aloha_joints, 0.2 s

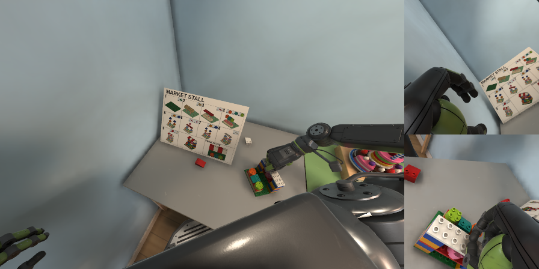R joints 31 104 -72 114 136 -46 -104, 227 -386 94, -1 1 -100, 12 99 1, 0, tips 18 39 105, 19 53 106, 6 43 64, -10 41 58, -22 41 52. L joints 54 133 -110 135 23 58 29, 197 302 271, 55 -54 -64, -45 46 -77, 42, tips 15 -18 124, 24 -76 126, 6 -75 125, -10 -40 66, -21 -39 59. Torso joints 412. Base. Head -19 51. Camera 91 -25 636, 60 -21 -77, -32 -95 0
[0.949, 2.323, -1.926, 2.352, 0.405, 1.011, 0.501, 0.44, 0.015, -0.018, 0.124, 0.024, -0.076, 0.126, 0.006, -0.075, 0.125, -0.010, -0.040, 0.066, -0.021, -0.039, 0.059, 0.540, 1.811, -1.257, 1.997, 2.376, -0.810, -1.823, 0.00, 0.018, 0.039, 0.105, 0.019, 0.053, 0.106, 0.006, 0.043, 0.064, -0.010, 0.041, 0.058, -0.022, 0.041, 0.052, 0.412, 0.000, 0.000, 0.000, -0.330, 0.885]

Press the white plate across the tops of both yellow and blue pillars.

[0.950, 2.322, -1.926, 2.351, 0.405, 1.011, 0.501, 0.44, 0.015, -0.018, 0.124, 0.024, -0.076, 0.126, 0.006, -0.075, 0.125, -0.010, -0.040, 0.066, -0.021, -0.039, 0.058, 0.550, 1.835, -1.241, 2.016, 2.381, -0.829, -1.807, 0.09, 0.017, 0.026, 0.107, 0.017, 0.068, 0.108, 0.006, 0.043, 0.068, -0.010, 0.041, 0.059, -0.021, 0.040, 0.056, 0.412, 0.000, 0.000, 0.000, -0.330, 0.885]
